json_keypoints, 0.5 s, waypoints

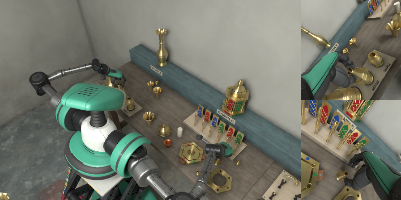R 436 -460 68, 0 0 -100, 99 -14 0, 38, tips 15 20 124, 24 73 125, 6 74 125, -10 40 66, -21 39 60. L 442 293 156, 1 0 -100, -84 54 -1, 21, tips 15 -27 124, 24 -63 126, 7 -64 125, -10 -43 56, -22 -42 51. Base. Camera -245 -652 1208, 49 48 -73, 65 -76 -7
{"right": {"points": [436.2, -460.1, 188.5, 407.2, -456.1, 68.5, 465.0, -464.5, 68.4], "thumb": [15.1, 20.4, 123.9], "index": [23.6, 73.5, 125.2], "middle": [6.0, 74.2, 124.9], "ring": [-10.2, 40.3, 65.9], "little": [-21.1, 39.4, 59.8]}, "left": {"points": [440.9, 293.5, 275.8, 424.8, 304.0, 155.6, 459.3, 282.1, 156.0], "thumb": [14.9, -27.4, 124.5], "index": [23.9, -62.8, 125.6], "middle": [6.6, -63.7, 125.1], "ring": [-9.7, -43.2, 55.5], "little": [-21.9, -41.7, 50.6]}, "base": [0.0, 0.0, 0.000]}

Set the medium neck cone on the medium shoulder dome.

{"right": {"points": [436.2, -460.2, 188.4, 406.7, -456.2, 68.4, 465.3, -464.7, 68.4], "thumb": [15.1, 20.0, 124.2], "index": [24.0, 73.2, 125.3], "middle": [6.0, 73.5, 124.9], "ring": [-10.3, 40.2, 65.8], "little": [-21.3, 39.4, 59.8]}, "left": {"points": [441.1, 293.1, 273.6, 431.4, 299.7, 153.4, 453.5, 285.6, 153.7], "thumb": [16.8, -41.7, 120.5], "index": [22.4, -54.3, 123.0], "middle": [6.5, -58.2, 123.1], "ring": [-9.8, -43.5, 55.3], "little": [-21.5, -41.7, 50.6]}}
